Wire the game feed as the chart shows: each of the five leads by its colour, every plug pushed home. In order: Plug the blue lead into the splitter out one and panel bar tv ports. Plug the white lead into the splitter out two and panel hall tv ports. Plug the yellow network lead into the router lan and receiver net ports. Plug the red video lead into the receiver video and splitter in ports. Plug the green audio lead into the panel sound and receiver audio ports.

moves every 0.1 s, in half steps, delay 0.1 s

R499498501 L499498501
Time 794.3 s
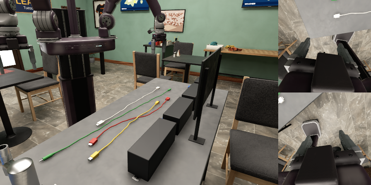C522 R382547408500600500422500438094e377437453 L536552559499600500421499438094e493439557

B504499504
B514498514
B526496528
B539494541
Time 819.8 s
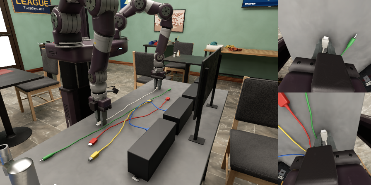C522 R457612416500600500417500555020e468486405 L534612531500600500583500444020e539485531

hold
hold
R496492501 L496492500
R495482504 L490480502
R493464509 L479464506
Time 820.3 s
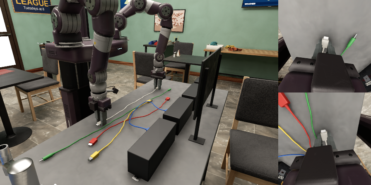C522 R457611416500600500417500555020e468486405 L534611531500600500583500444020e539484531

R488448513 L467448510
R485430516 L458430514
R483420517 L454418513
R487418511501494502500 L455418500500506500500
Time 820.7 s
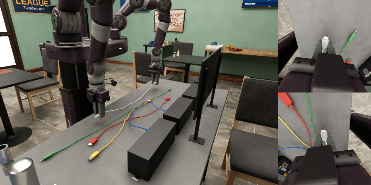C522 R455601418500600500417500555020e466475408 L528601533501600500583499444020e535474533

R495428504501488502500 L463428480501512502500
R505444492501480502500 L472444453501520502500
R514460480502472499500 L476458430501526502500
R522472473502466499500 L481470409498532501500
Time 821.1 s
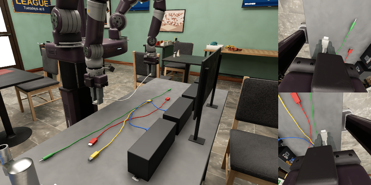C522 R454586419500600499412500548020e461459413 L520585529501600500578500437020e527458528

R523478470500462500500 L483480399498536501500
R523480470500460500500 L483482398498536501500
R523482470500460500500 L483482399496536501500
R523482470500462500500 L483482399496538501500
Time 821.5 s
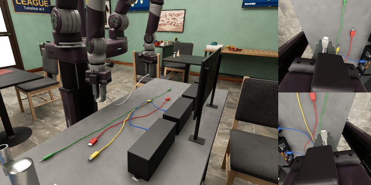C522 R459580413500600500402500522020e458453413 L516580509501600502560501420020e518453507

R525482471500462500500 L483482399498538501500
R524482472500464500500 L485482403498536501500e458486441
R522484473500466500500e491494504 L486482407498534501500
R522488473500468500500 L493486413498530501500
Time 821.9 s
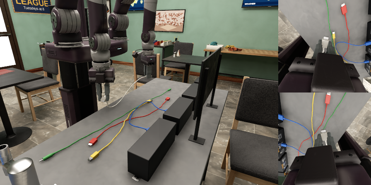C522 R464577406500600500400500494020e458450413 L513577488500600501537500407020e508450492

R519494478500474500500 L494492427500526500500
R520496480500476500500 L494494434500524500500
R528504477499474498500 L500504427500526500500
R537512469499468498500 L505514411498530501500
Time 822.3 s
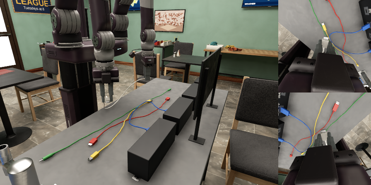C522 R469575400499600500404499473020e457450412 L511575472500600501517501402020e501450485

R546522459500464500500 L511522398498534501500
R550528456500462500500 L514528394497536499500
R552532457499462498500 L516532396497536499500
R553532459497462499500 L517532397498536501500
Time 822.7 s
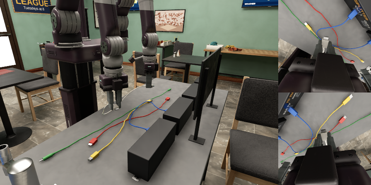C522 R478580392499600501414500449020e462456408 L514580451500600501493501400020e499458474

R551534459497464499500 L518536401498536501500
R550540462499464498500 L521542409497536499500
R545548466499466498500 L522550423497532499500
R541554472499470498500 L522556440497528499500
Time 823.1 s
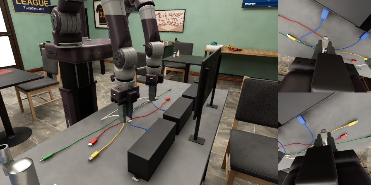C522 R489589382499600501431500427020e468467403 L517588429500600501467501405020e500473465

R533554479497476499500 L521554458497524499500
R523548487497482499500 L517546472497518499500
R516534492499488498500 L513536484497512499500
R509520496 L511522494
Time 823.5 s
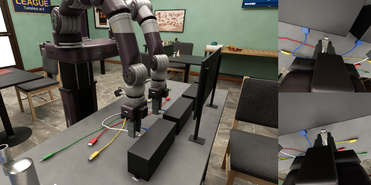C522 R496600377499600500447500416020e473481400 L522600419500600501451501413020e501490460

R504508499 L504510500
R499500503497500499500
hold
R499498503500500500500
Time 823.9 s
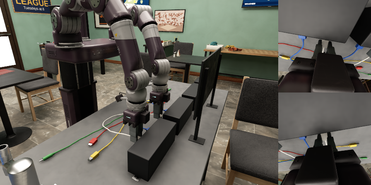C522 R498603376500600500449500414020e473484399 L523603418500600500449501414020e502494460

L501498502
hold
hold
hold
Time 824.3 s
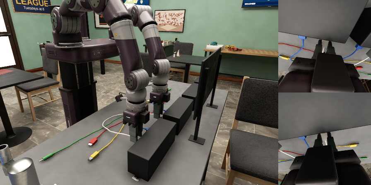C522 R498604376500600500449500414020e473484399 L523603418500600500449501414020e502494460

R500496504
R500494506 L500498506
hold
hold
L499496503
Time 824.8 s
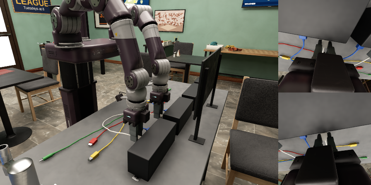C522 R498603376500600500449500414020e474484399 L523603418500600500449501414020e502493460

hold
R501498502
R502498499 L501500502
R506500498 L504502499
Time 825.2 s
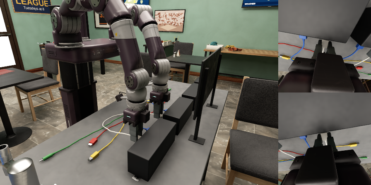C522 R498603376500600500449500414020e474484399 L523603418500600500449501414020e502494460

R507500497 L506502498
R509500496 L504500500
R507498497 L506498498
R508498499 L507498497
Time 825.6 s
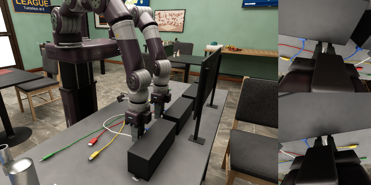C522 R500604375500600500449500414020e474485399 L524604417500600500449501414020e503495460

R507498497 L507498497
R509496496 L510496498
R511496496 L511496496
R513496495 L512496493
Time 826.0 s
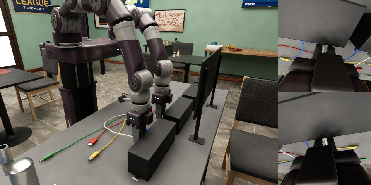C522 R501604374499600501449500414020e475486399 L526604417500600501449501414020e503497460

R516496492 L514496492497500499500
R518496491 L516498492
R522496490 L520498490
R523498487 L521498488
